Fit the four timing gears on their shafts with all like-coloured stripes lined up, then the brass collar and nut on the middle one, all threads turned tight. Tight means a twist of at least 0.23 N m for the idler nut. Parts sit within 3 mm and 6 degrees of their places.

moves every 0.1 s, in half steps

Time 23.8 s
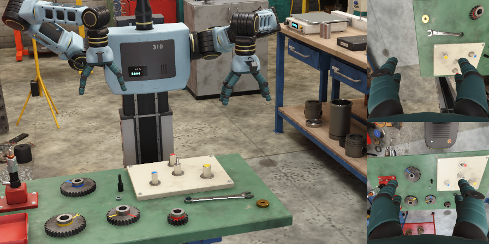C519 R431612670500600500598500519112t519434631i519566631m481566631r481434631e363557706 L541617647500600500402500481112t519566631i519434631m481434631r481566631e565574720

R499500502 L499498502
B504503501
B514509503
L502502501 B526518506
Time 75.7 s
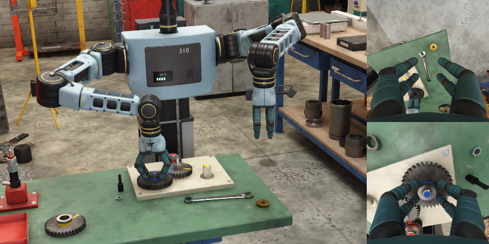C519 R469677648500600500400500505036t518474631i519526631m481526631r481474631e395608657 L551634623500600500493500400038t519527631i519473631m481474631r481527631e580575694

R498480499t500496500i500504500m500504500r500496500
R498462492500506500500
R489444471500526500500
R477440447499550502500
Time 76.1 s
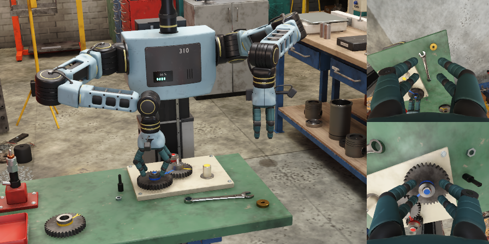C519 R469672646501600500400501509042t518471631i519529631m481529631r481471631e394606657 L551634623500600500493500400038t519527631i519473631m481474631r481527631e580575694

R464454423499576502500
R455474411499594502500
R446490410500602500500
R439498418500606500500
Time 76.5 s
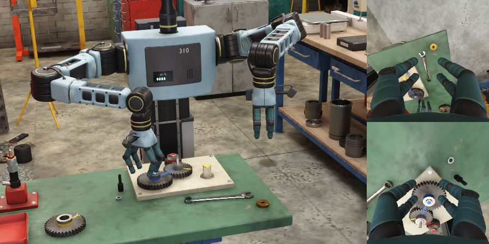C519 R462667632500600500416500555043t518470631i519529631m481529631r481470631e391604659 L551634623500600500493500400038t519527631i519473631m481474631r481527631e580575694

R436500428499608502500
R433500436499610502500e481496512
R434500443499608502500e481494512
R433500445497608501500
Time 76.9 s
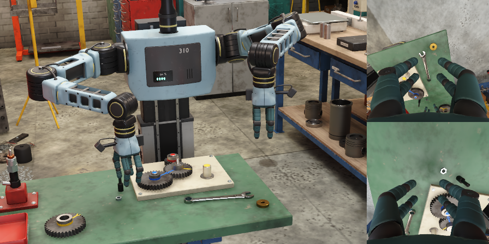C519 R451667621500600501464500593043t518470631i519529631m481529631r481470631e387604661 L551634623500600500493500400038t519527631i519473631m481474631r481527631e580575694

R433500449499608502500
R430500450499608502500
R429500451499608502500
R427500450499608502500
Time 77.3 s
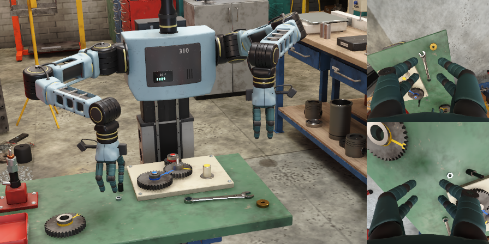C519 R439667612500600500526500597043t518470631i519529631m481529631r481470631e384604664 L551634623500600500493500400038t519527631i519473631m481474631r481527631e580575694

R425500449499608502500
R421502449499608502500
R416504446499610502500
R412508444499606502500
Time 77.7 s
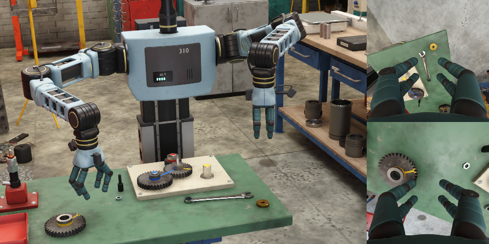C519 R426668603500600500577500563043t518470631i519530631m481529631r481470631e382604665 L551634623500600500493500400038t519527631i519473631m481474631r481527631e580575694

R412512444499596502500e510500492
R417518447499580502500
R435524460499556502500
R456526472499534502500
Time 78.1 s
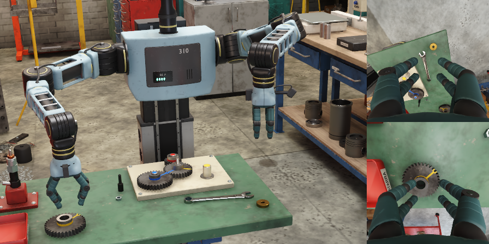C519 R412671594500600501598500519043t518470631i519530631m481529631r481470631e383605664 L551634623500600500493500400038t519527631i519473631m481474631r481527631e580576694

R478520487
R491510495497506501500
hold
hold
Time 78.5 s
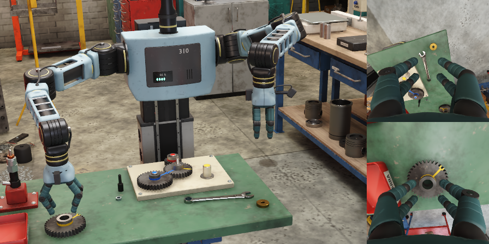C519 R409674592500600500599500512043t518470631i519530631m481529631r481470631e384606663 L551634623500600500493500400038t519527631i519473631m481474631r481527631e580576694

hold
hold
hold
R502498504
hold
R502496504
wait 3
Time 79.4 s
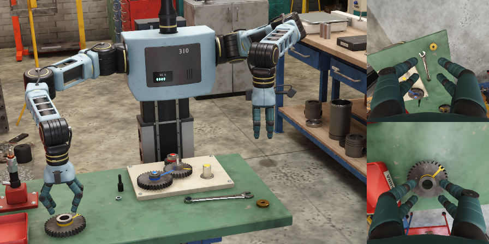C519 R410673592500600500599500512043t518470631i519530631m481529631r481470631e384606663 L551634623500600500493500400038t519527631i519473631m481474631r481527631e580576694

R501512503
R502526501
R500538500
R500542500
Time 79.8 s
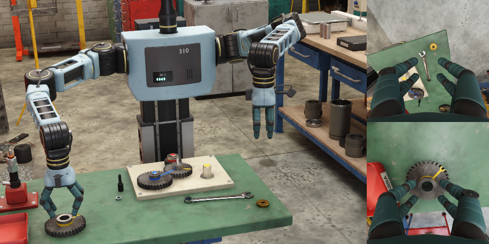C519 R410677592500600500599500512043t518470631i519530631m481529631r481470631e385607663 L551634623500600500493500400038t519527631i519473631m481474631r481527631e580576694

R499536502
R501530503
R501516503
hold
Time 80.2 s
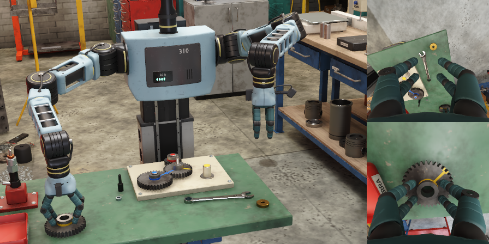C519 R409683591500600500599500512043t518470631i519530631m481529631r481470631e386609662 L551634623500600500493500400038t519527631i519473631m481474631r481527631e580576694

hold
Rt500506500i500494500m500494500r500506500
Rt500512500i500488500m500488500r500512500
Rt500509500i500492500m500492500r500509500
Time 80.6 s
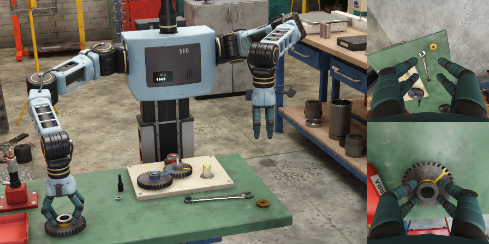C519 R409683592500600500599500512033t518476631i519525631m481525631r481475631e386609662 L551634623500600500493500400038t519527631i519473631m481474631r481527631e580576694

Rt500506498i500491498m500491498r500509498
Rt500511495i500482493m500483493r500517493
Rt500514495i500478491m500480492r500520492
Rt500512496i500480492r500518493
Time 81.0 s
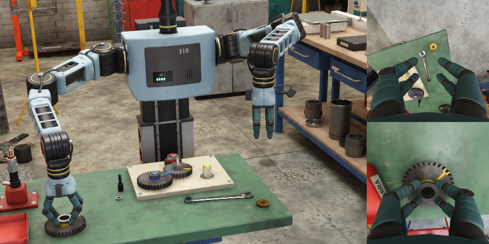C519 R409683592500600500599500512024t519480630i519520630m481519630r481481630e386609663 L551634622500600500493500400038t519527631i519473631m481474631r481527631e580576694

hold
hold
Rm500483493
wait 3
R506476506
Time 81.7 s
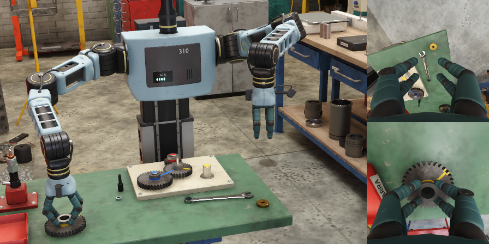C519 R409683591500600500599500512023t519481630i519520630m481518630r481482630e386609663 L551634622500600500493500400038t519527631i519473631m481474631r481527631e580576694

R514458513500498500500
R534440525500490500500t500512495i500479491m500482492r500518492
R559430542500480500500t499514495i500477490m500479491r500521491
R587424560500466500500t499516494i500474488m500476489r500524489
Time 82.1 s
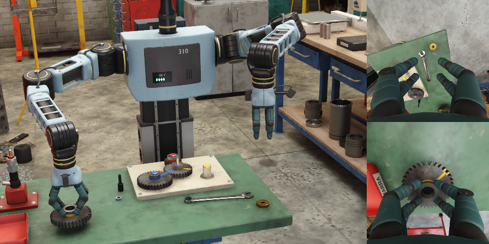C519 R415676595499600500598500519022t519481630i519519630m481517630r481482630e384607664 L551634622500600500493500400038t519527631i519473631m481474631r481527631e581575694

R609434575500454500500t499517493i500473487m500475488r500526488
R623450583500442500500
R628466586500434500500
R630474587501426498500e527490478
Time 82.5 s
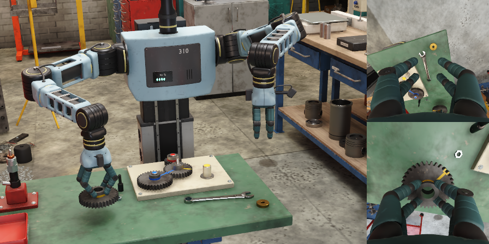C519 R435669608499600500587501549022t519481630i519519630m481517630r481482630e383605664 L551634622500600500493500400038t519527631i519473631m481474631r481527631e580576694

R631476588501422498500
R630478590501418498500
R630478590501416498500
R630480590501414498500
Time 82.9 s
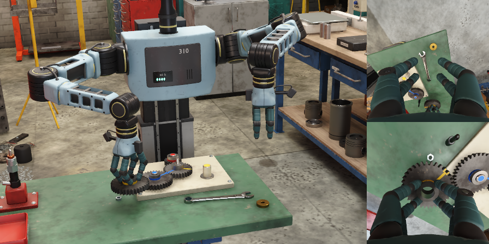C519 R456667622499600499556501583022t519481630i519519630m481517630r481482630e389604660 L551634622500600500493500400038t519527631i519473631m481474631r481527631e580575694

R631478588501414498500
R631478588501414498500
R631478588500416500500e595492461
R629480589500420500500e606496465
